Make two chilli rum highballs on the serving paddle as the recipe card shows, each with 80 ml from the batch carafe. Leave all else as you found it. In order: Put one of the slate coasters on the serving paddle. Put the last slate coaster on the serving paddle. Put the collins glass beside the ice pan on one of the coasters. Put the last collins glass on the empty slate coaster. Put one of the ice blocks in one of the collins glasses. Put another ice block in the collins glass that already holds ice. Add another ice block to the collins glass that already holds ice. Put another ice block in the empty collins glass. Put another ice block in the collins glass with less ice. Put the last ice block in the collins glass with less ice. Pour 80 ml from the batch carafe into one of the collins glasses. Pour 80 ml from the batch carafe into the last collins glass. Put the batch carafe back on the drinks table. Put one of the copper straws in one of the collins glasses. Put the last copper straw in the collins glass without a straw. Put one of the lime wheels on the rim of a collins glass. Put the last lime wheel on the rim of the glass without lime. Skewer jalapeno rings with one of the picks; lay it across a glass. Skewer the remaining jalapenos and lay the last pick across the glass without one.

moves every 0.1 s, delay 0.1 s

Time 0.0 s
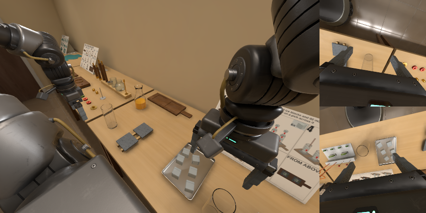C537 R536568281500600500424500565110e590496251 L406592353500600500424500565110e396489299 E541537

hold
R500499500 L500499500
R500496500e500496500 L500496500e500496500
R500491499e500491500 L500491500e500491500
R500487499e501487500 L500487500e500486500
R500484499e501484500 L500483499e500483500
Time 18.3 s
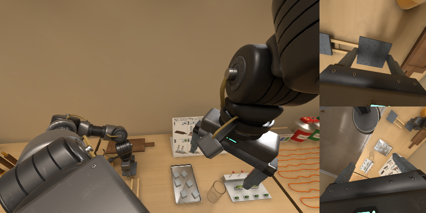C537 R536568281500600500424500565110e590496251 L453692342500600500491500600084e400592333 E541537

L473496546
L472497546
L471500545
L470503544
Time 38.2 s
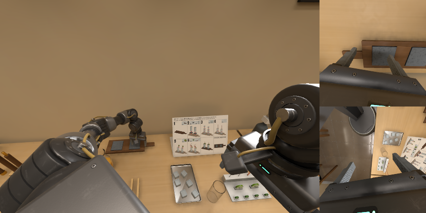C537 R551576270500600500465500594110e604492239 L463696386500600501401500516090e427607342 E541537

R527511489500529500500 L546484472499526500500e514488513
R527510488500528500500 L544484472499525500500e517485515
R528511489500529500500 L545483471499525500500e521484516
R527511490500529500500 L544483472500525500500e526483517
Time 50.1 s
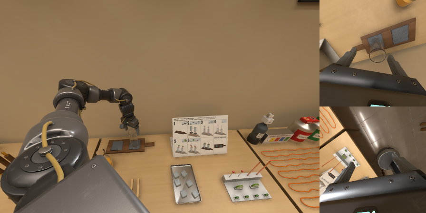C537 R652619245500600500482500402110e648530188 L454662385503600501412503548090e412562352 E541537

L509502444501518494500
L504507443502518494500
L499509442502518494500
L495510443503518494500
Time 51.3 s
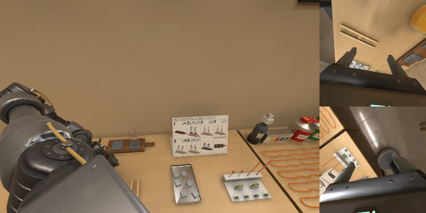C537 R652619245500600500482500402110e648530188 L445669318528596504472504596090e383556327 E541537

Re500500500 L468497455504511496500e497491496
L467494458503507497500e502495502
Re500500500 L469493464502504499500e504501506
L475494471e504507505
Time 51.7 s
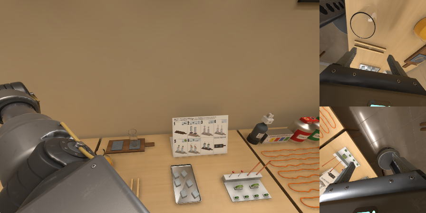C537 R652619245500600500482500402110e648530188 L433668301533594504485501599090e381552324 E541537

L480495477e503509504
L485496484e502508503
L490498489e501505501
L495499495e500503501
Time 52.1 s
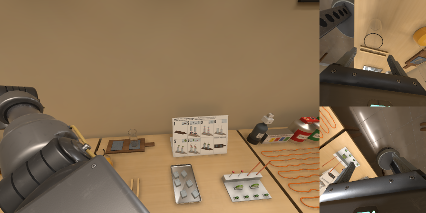C537 R652619245500600500482500402110e648530188 L424665290533594505486500599090e382555326 E541537

hold
L500500499
hold
hold
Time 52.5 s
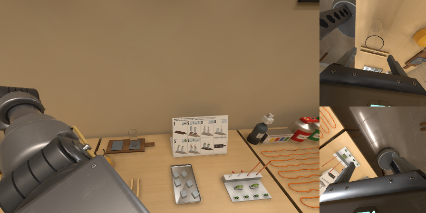C537 R652619245500600500482500402110e648530188 L423665289533594505486500599090e382556326 E541537

hold
L500512501
L501524501
L501532501
L500533501e504530500
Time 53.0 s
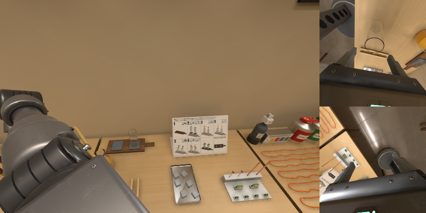C537 R652619245500600500482500402110e648530188 L423670290533594505486500599090e383561327 E541537

L500530500
L499524498
L501514500500500500500
hold
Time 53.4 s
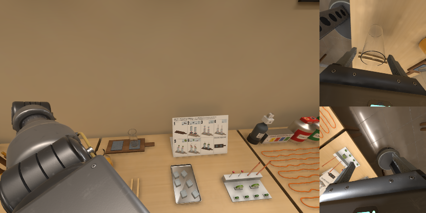C537 R652619245500600500482500402110e648530187 L424681290533594505486500599090e385572327 E541537

L500500500
L499500500500500500462
hold
hold
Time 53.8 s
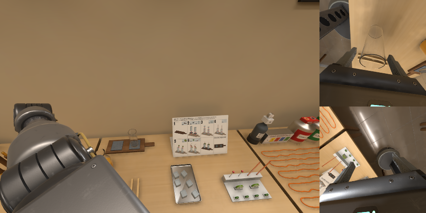C537 R652619245500600500482500402110e648530188 L424683290534594505486500599090e385573327 E541537

hold
hold
hold
hold
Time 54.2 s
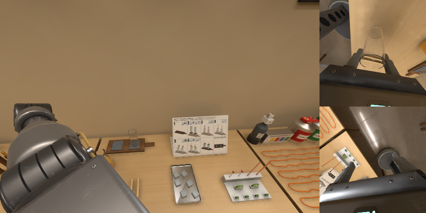C537 R652619245500600500482500402110e648530188 L423683290534594505486500599060e385573327 E541537

hold
L500485500500500500490
L501470500
L502462503
L505464508
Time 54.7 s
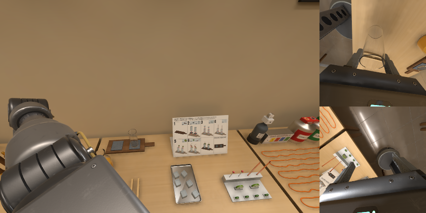C537 R652619245500600500482500402110e648530187 L424675290533594504486500599060e384567327 E541537

L511474522
L519485536
L522490547
L522490552
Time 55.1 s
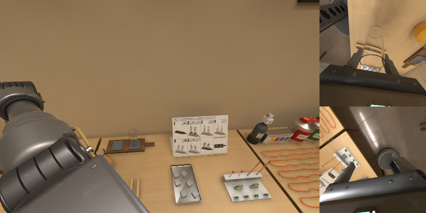C537 R652619245500600500482500402110e648530188 L429666301533594504486500599060e383552328 E541537

L519489554
L517489555
L513488555
L510488556
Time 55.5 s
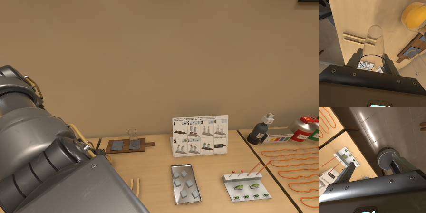C537 R652619245500600500482500402110e648530188 L436662323534594504486501599060e384541327 E541537

L505489557
L502491556501500500500
L497492557
L493494556
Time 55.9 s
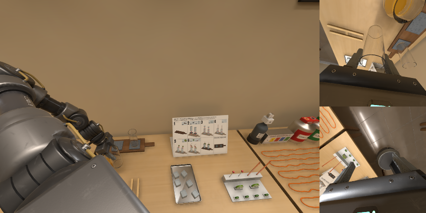C537 R652619245500600500482500402110e648530188 L438658343534594504486501599060e384539327 E541537

L488498556
L484503554
L479510553501500500500
L477515549
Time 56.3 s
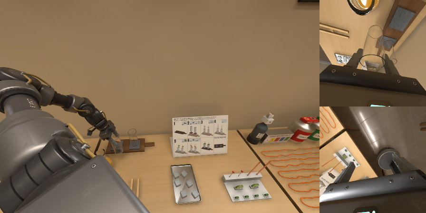C537 R652619245500600500482500402110e648530188 L432658369534594504486500599060e385544329 E541537

L476520542
L477523535
L481522527
L486519521
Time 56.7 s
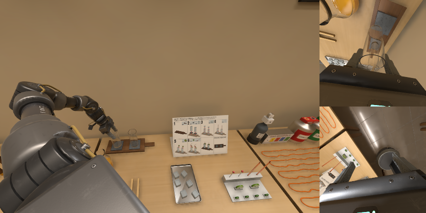C537 R652619245500600500482500402110e648530187 L422667386534594504486500599060e389558334 E541537

L490513514
L494508509
L497503504
L499501500
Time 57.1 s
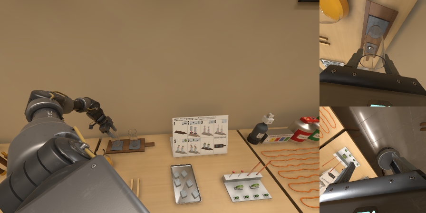C537 R652619245500600500482500402110e648530187 L418672391534594505486500599060e392567336 E541537

hold
hold
L500499500
hold
L500500500
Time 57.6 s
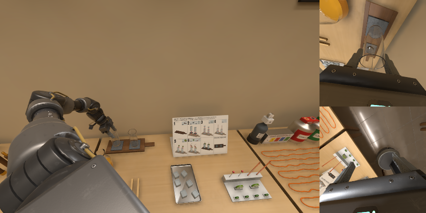C537 R652619245500600500482500402110e648530188 L418672391534594505486500599060e393568336 E541537

L500505500
L500511501
L500512501
L500510500
